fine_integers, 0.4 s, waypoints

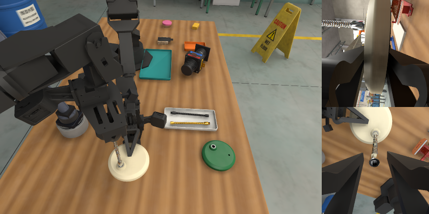R 261 -144 264, -2 -4 -100, 65 -76 2, 28. L 273 -105 105, 33 -94 6, 0 -6 -100, 17. Camera 408 -330 585, -15 65 -75, 97 24 1
26069,-14361,26369,29196,10723,-505,2848,27285,-10453,10505,-3610,19753,-21036,1677

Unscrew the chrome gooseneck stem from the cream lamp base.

26023,-14422,26371,30887,-2396,-294,2841,27256,-10478,10516,-3654,19829,-21039,1229
